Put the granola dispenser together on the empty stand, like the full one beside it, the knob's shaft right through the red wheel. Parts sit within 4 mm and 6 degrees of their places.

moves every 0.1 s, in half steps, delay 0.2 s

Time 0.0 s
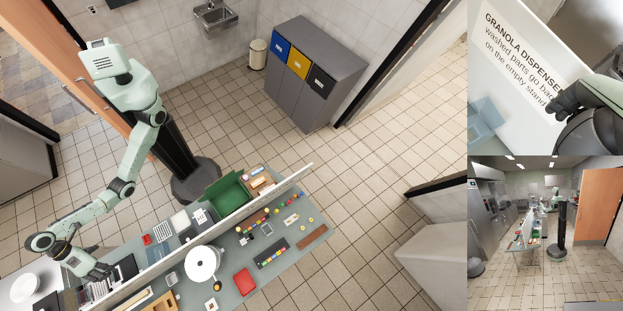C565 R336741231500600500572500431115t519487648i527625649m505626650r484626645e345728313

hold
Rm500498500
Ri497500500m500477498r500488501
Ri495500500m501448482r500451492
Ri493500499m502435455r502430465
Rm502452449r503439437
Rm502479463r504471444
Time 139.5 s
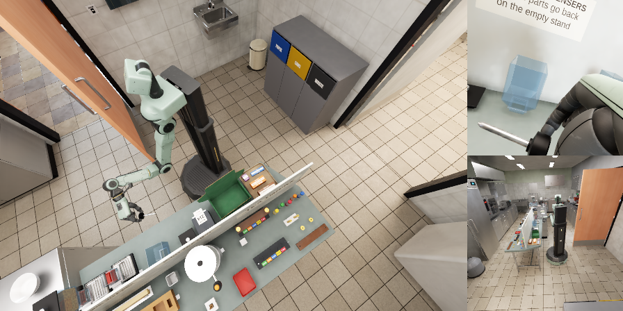C565 R336804287539590480517472406022t520527649i520583650m508554576r486552567e357808375

hold
hold
R494498494502504500500t501513497i501490498
R485496485504512498500
R471494469506524496500
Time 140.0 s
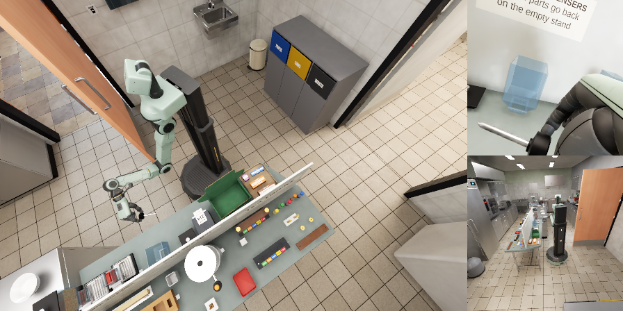C565 R336804287539590480518472406022t520527649i520583650m508554576r486552567e358808375

R458492454510534496500
R444488440514544497500
R435484429514552495500
R431484425514556495500
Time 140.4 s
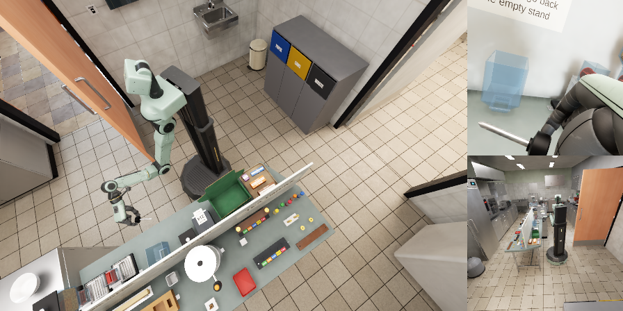C565 R330803280538590479501477403021t520528649i520583650m508554576r486552567e356806372

R429486425514556497500
R429486425512558496500
R431484427512558496500
R433484429510558498500
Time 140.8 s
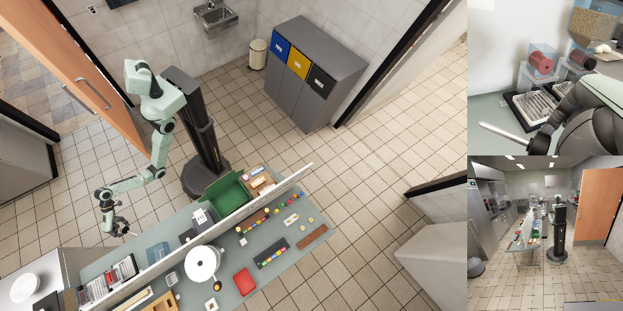C565 R315800264533591476462489408021t520528649i520584650m508554576r486552567e351800361

R435484431510556498500
R444488440508548500500
R456488452506540502500
R471492469502528502500
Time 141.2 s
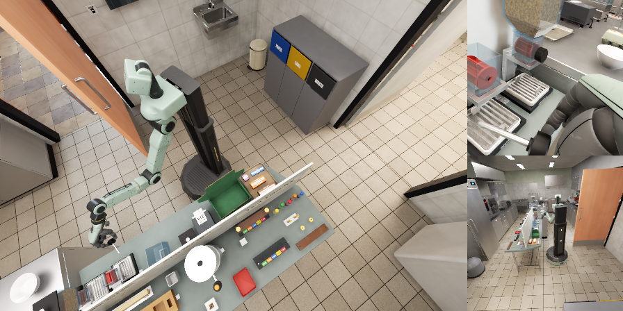C565 R300798249526593472428499431021t520528649i520584650m508554576r486552567e348791348

R483494481500516502500
hold
hold
hold
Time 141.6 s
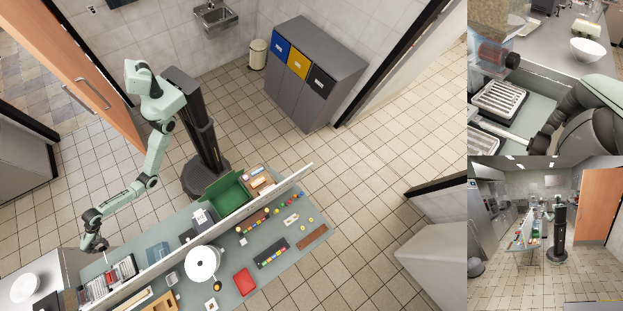C565 R293796241519593470415501448021t520528649i520584650m508554576r486552567e347784341

R504498494
R510498490
R517500483500500502500
R519500479
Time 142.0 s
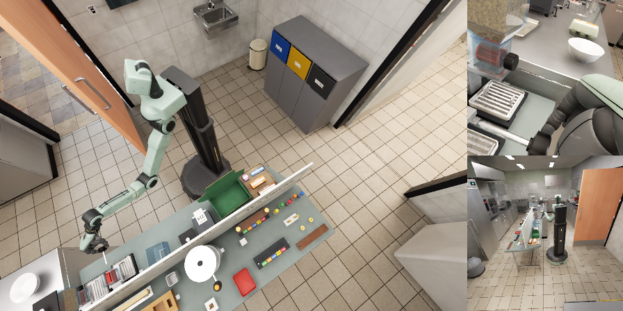C565 R293796240519593470414500448021t520528649i520584650m508554576r486552567e347784340

R517498483502500502500
R510498488
R506500494
hold
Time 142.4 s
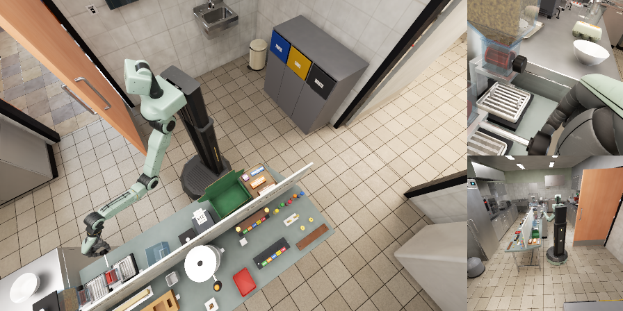C565 R296796236517594470414500448021t520528649i520584650m508554576r486552567e349783338

hold
hold
R502498496
R504498492498500500500
R508498488
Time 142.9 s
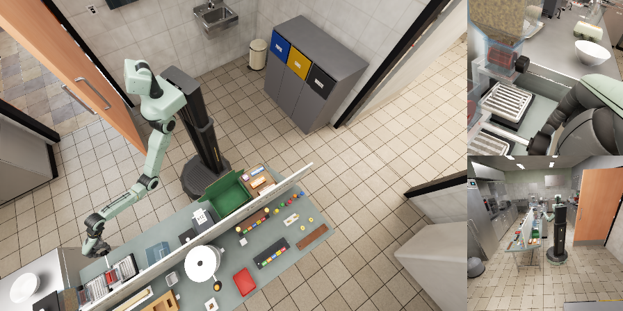C565 R297796236517594470414500448021t520528649i520584650m508554576r486552567e350783338

R511500486
R509500486
R506500488
R506498490
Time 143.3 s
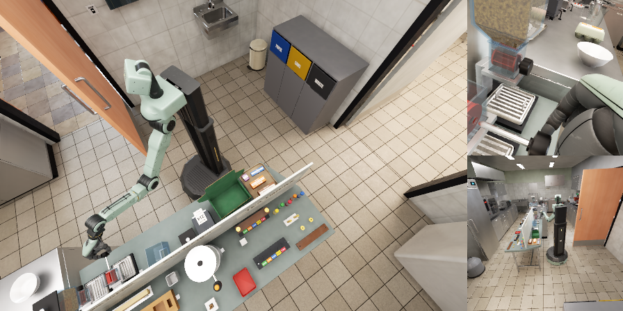C565 R299796233517594470414499448021t520528649i520584650m508554576r486552567e351782337

R504498494
hold
hold
R502498496
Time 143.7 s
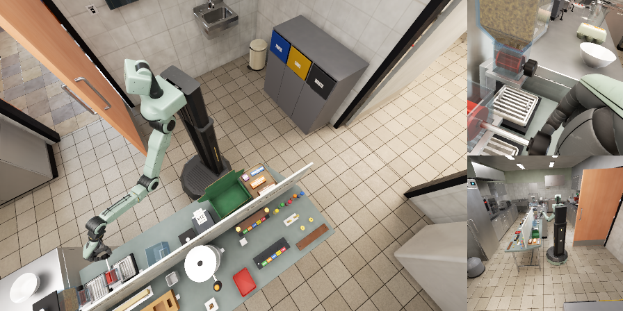C565 R300796231517594470414499449021t520528649i520584650m508554576r486552567e351782335

R506500490
R511500482
R515500479
R517498473
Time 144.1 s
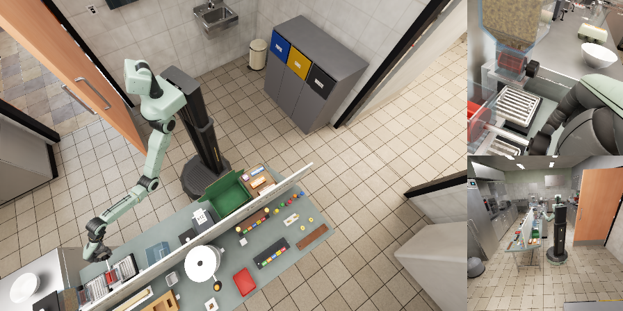C565 R301796230517594470414499448021t520528649i520584650m508554576r486552567e351781335

R519500469
R521498467
R519498469
R517500471
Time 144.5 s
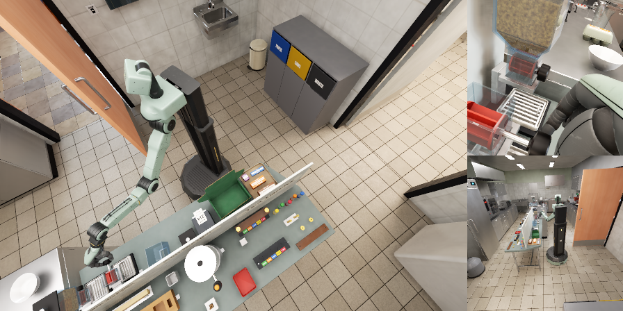C565 R305796223517594470414499448021t520528649i520584650m508554576r486552567e353778331

R515498475
R511498484
R506500492
hold
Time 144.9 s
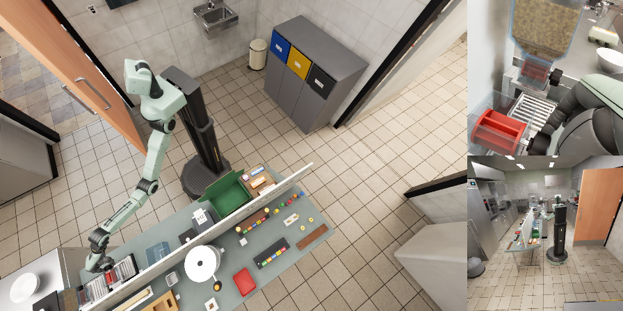C565 R308796217517594470414499448021t520528649i520584650m508554576r486552567e355775327

hold
R500498500
hold
Rt500509498i501491498
Rt500503500i500497500
Rt500499500i500501500
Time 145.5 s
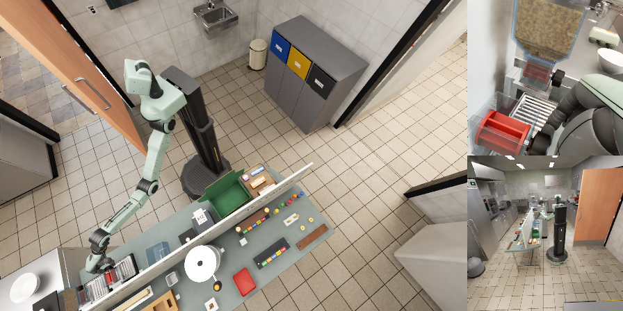C565 R309796217517594470414499448021t520528649i520584650m508554576r486552567e355774327

hold
Rt500499500i500501500
hold
Rt500497500i500503500
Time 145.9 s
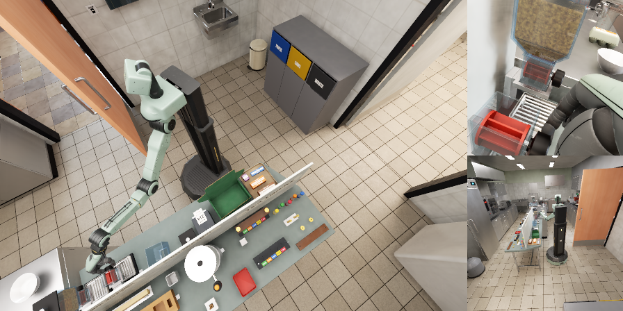C565 R309796217517594470414499448024t519526649i520585650m508554576r486552567e355774327

Rt500494500i500506500m500499504r500498503
Rt500491500i500509500m500499508r500497507
Rt500489500i500510500m500498509r500497508
Rt500489500i500511500m500500507r500498508
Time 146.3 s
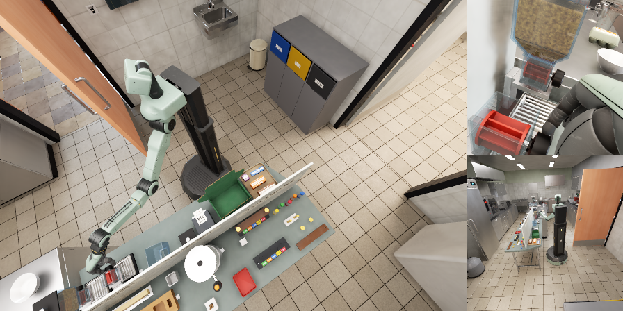C565 R309796217517594470414499448030t519523649i519590650m508553578r486551569e355774327

Rt500489500i500511500m500500505r500499506
Rt500489500i500511500m500500504r500500504
Rt500488500i500511500
Rt500488500i500511500
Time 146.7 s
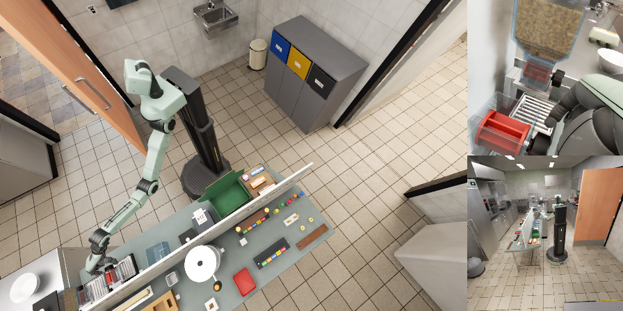C565 R309796217517594470414499448049t519509649i519603650m508552587r486548578e355774327

Rt500488500i500511500
Rt500489499i500511499
Rt500491498i500509498
hold
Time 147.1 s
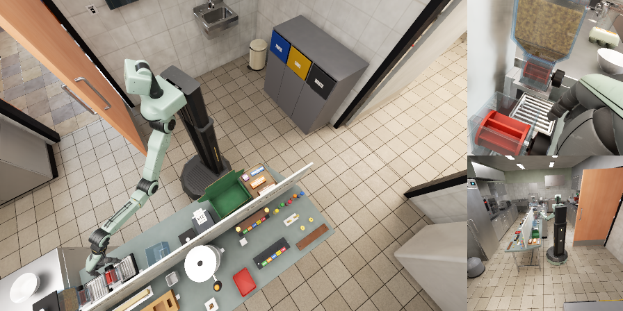C565 R309796217517594470414499448072t519494649i519618650m508552589r486548580e355774327

hold
Rt501499500
hold
hold
